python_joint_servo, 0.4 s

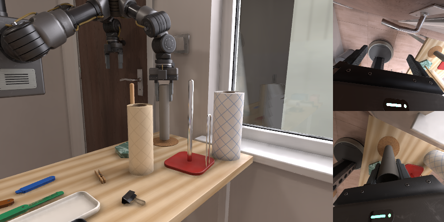R joints 122 -2 120 106 54 23 133, 469 -485 185, 1 0 -100, 56 -83 0, 42. L joints 124 -13 -108 62 -84 41 162, 532 -49 315, 0 0 -100, 0 -100 0, 110. Torso joints 683. Camera -158 -1075 302, 72 66 -19, 68 -74 0
right.servo_j([2.137, -0.028, 2.097, 1.849, 0.939, 0.407, 2.316])
right.gripper.move(0.042)
left.servo_j([2.162, -0.232, -1.885, 1.088, -1.460, 0.715, 2.836])
left.gripper.move(0.110)
torso.move(0.683)

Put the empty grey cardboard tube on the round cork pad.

right.servo_j([2.114, -0.022, 2.107, 1.847, 0.935, 0.388, 2.320])
right.gripper.move(0.040)
